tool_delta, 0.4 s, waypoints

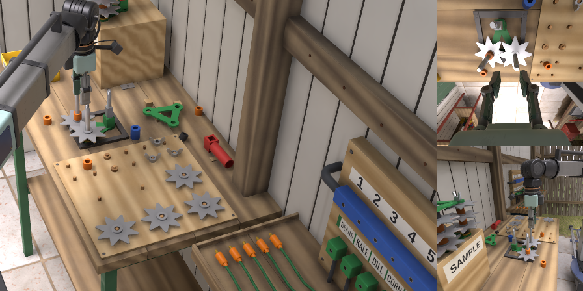R -247 1070 1532, -1 100 0, 50 0 -87, 36. Base. Camera 1184, 6 62 79, 100 -10 0

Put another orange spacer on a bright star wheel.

R461434526500500500500 B499500500
